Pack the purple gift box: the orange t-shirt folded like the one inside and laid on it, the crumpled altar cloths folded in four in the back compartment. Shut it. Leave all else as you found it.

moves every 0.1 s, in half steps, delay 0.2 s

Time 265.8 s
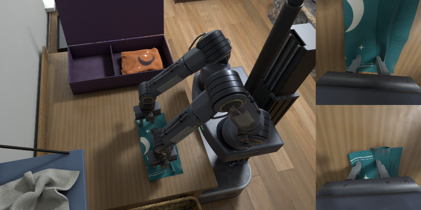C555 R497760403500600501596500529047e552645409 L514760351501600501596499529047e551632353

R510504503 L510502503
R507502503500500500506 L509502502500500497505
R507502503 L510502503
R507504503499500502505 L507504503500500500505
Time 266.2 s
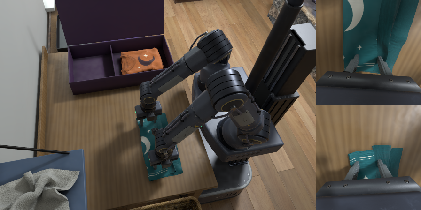C555 R499760403500600501596499529057e553644409 L515760351501600501596499529056e551632354

R510502503 L510504503
R509502502500500500506 L509502502500500500505
R507504503 L510502503
R507504503500500500505 L507502503500500497506
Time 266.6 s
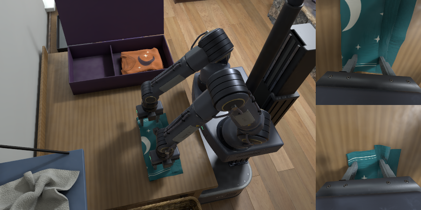C555 R500760403500600500596500529067e553644409 L516760351501600501596499529066e552632354

R510502503 L509502502
R509502502500498500506 L506504502500500500505
R507504503 L509504502
R507504503500500500505 L509502502501500498505
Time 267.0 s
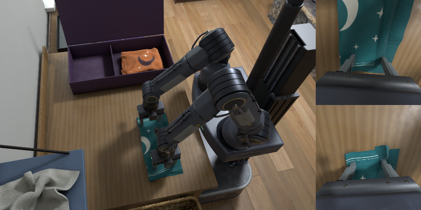C555 R501760404500600501596500529076e554643410 L517760352501600500596499529077e552631354

R510504503 L510502503
L507502503500500497497
R506502502
hold
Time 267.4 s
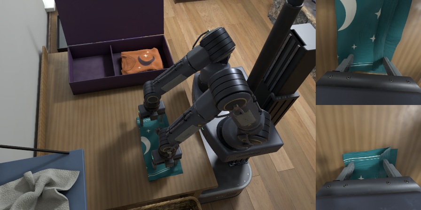C555 R502760404500600501596500529081e554643410 L518760352501600501596499529082e553631354

L504502501501500498509
L504502501501500498510
hold
hold
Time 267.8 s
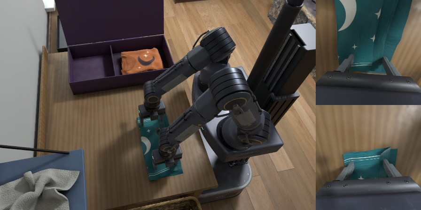C555 R502760404500600501596500529081e555643410 L518760352501600501596499529079e553631354

L502504501498500499490
hold
hold
L504502501
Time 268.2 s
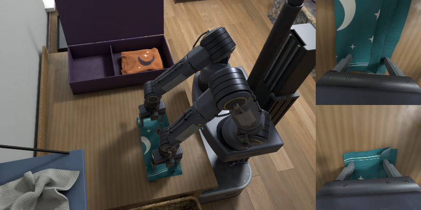C555 R502760404500600501596500529081e555643410 L518760352501600500596499529086e553631354

hold
R503502503500500500506 L504502501503500497506
R507500503 L506500502
R509498505500500497512 L507496503501500496511
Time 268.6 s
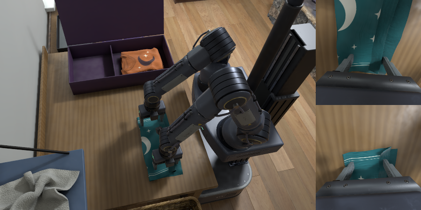C555 R502760404500600501596500529081e555643410 L518760352501600500596499529082e553631354

R511496506499498494500 L511496506501500493500
R512494507499498494514 L509494505501500493517
R515496507501500496500 L510494503
R516496505501500496506 L512496504501500496505
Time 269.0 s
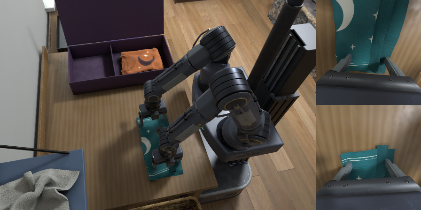C555 R504759405503600500595497530099e554642411 L520759353505600501596495529099e553631354

R516496505501500496500 L513498506
R517498508501500496500 L511498506501500496500
R521500509 L513498506
R524500509 L515498504
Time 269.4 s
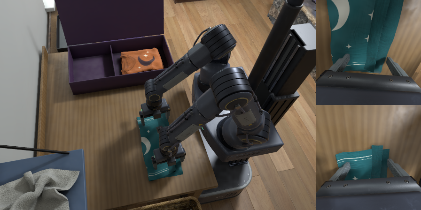C555 R507758406506600501595494529105e555641411 L522758353507600502595493529104e554630354

R524498509 L517498504
R525498510 L519498505
R528500510 L522498505
R532500511 L523500503
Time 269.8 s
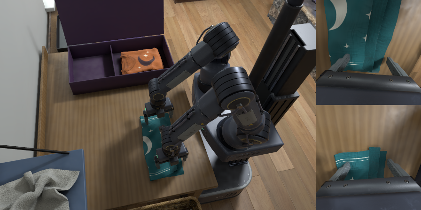C555 R512758408507600501595493529105e558640413 L525758354508600502595492529104e555630354

R534500509 L523500503
R531500509 L522500505
L515498504
hold
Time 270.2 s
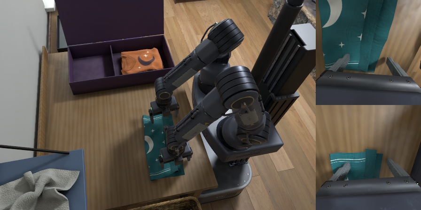C555 R518759409506600501595494529105e561637414 L530758354508600502595492529104e557628354

R502500501
hold
R503496503500502500488 L502498501500500500489
R502492501500508503500 L499492502500504503500
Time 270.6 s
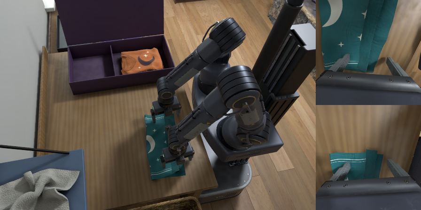C555 R519759409506600501595493529105e562637414 L530758355508600502595492529104e558628354

R502488501499512504476 L496486502499508507477
R502486501498516506500 L494486501499508507500
R500488503499516507480 L493488499498508506472
R499490502499516507500 L491490498498508506500
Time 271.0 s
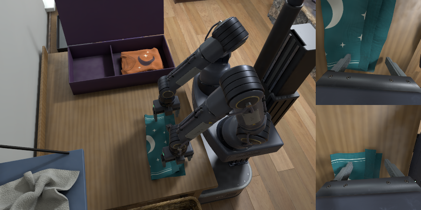C555 R519757410504600500598496522081e565636415 L529756355504600502597495525083e560627353

R500494500499514507489 L491494498499506504489
R500496500 L490498497500504503500
R496500502500502500489 L487500494499502502489
R489500501500500500500 L485500493
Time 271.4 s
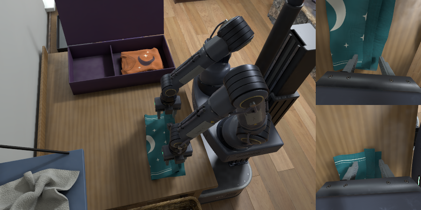C555 R519755409499600500599501513059e568636415 L527755354501600501598498520059e562627353

R487500500500500500488 L483500492500500500488
R487500500 L485502490
R487502500500500500489 L486502492500500500489
R489502501 L488502493
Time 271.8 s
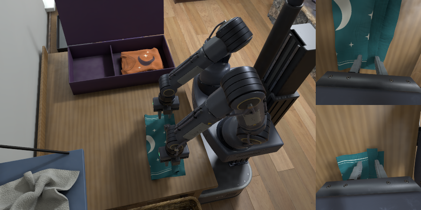C555 R516755409500600500599500512035e566637414 L524756352501600501598499520035e560628352

R493502502 L493502497
hold
R500502500 L500500500
R500502500 L502502501
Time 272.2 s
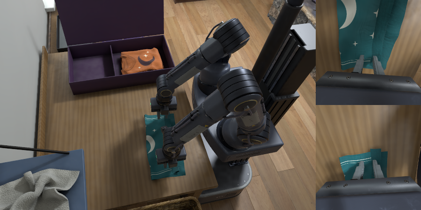C555 R514756409500600500599500513024e565637414 L522756351501600501598499520024e558629351

R502504501500500500497 L502504501500500500497
R502504501 L502504501
R502504501 L502504501
R502506501 L500504503
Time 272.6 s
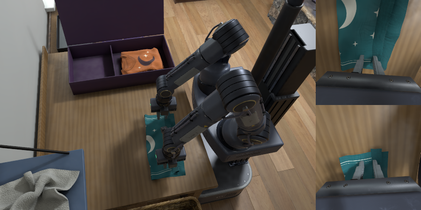C555 R514757409500600500599500512024e564638413 L522757350501600501598498520024e557629351

R502508501 L500506503
R500508503 L502508501
R500508503 L502508501
hold
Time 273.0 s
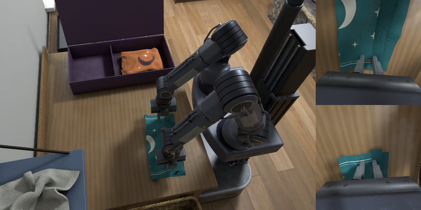C555 R514759409500600500599500512021e563639413 L521759350501600501598499520021e556630351

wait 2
L502500501
R502502501 L502502501
R502504501 L502504501
R502506501 L502506501
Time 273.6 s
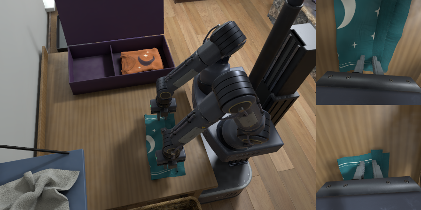C555 R514759409500600500599500513021e562639412 L522760350501600501598499520021e555630351

hold
R502506501
L502504501
hold
hold
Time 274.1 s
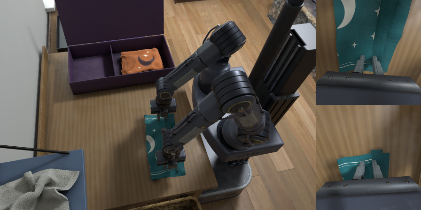C555 R514760409500600500599500513021e562639412 L522760351501600501598498520021e555630351

R502504501
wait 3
R502504501498500499500
R502504501498500496500
L502504501498498499500
hold
L502504501500500500500
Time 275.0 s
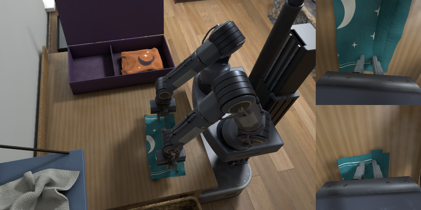C555 R514760409502600500599498513021e561639413 L522760350502600500598498520021e555630352

hold
hold
R502504501500500500505 L502504501501500498505
R504504501 L503504503
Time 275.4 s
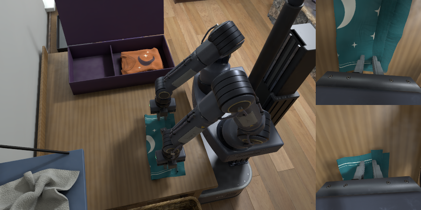C555 R514760409502600500599498513021e561639413 L522760351502600500598498521021e555630351

R506504502500500500509 L506504502501500498509
R506506502 L506504502
R506504502500500500504 L506504502500500500504
R507504503 L509504502
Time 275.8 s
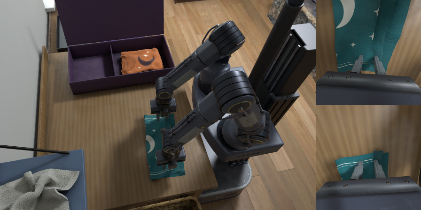C555 R515760409502600500599499513030e561639413 L522760351502600501598497520030e555631351

R506506502
L506504502
L506504502
hold
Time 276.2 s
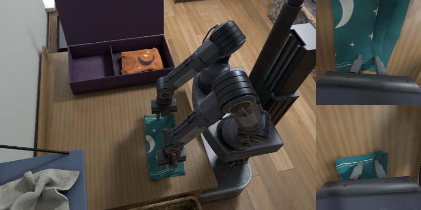C555 R515760409501600500599499513033e562639413 L522760351502600501598498520034e555630351

hold
R506504502501500498505 L506504502500500497504
R507504503 L509504502
R507506503500500497509 L509504502500500497508
R509506502 L510506503
R506506502498500499504 L506506502501498498504
